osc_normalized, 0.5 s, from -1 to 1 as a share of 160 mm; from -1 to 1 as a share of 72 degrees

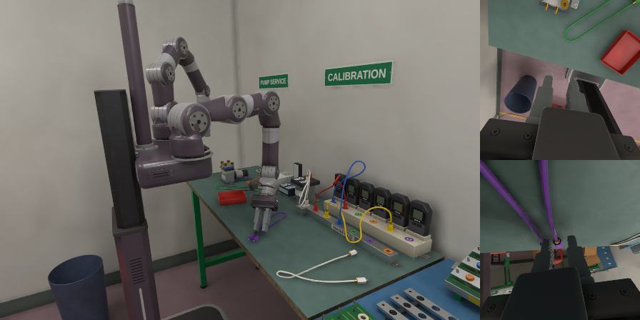R 285 -205 32, -46 -45 -76, 60 -79 11, 23. L 294 397 303, 0 0 -100, 10 -99 0, 23. Base. Camera -150 -1020 533, 40 88 -25, 91 -42 -5

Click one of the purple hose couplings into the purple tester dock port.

[-0.057, 0.034, -0.059, 0.003, -0.002, -0.003, 0.52, 0.000, -0.002, 0.001, 0.000, 0.000, 0.000, 0.52, 0.000, 0.000, 0.000]
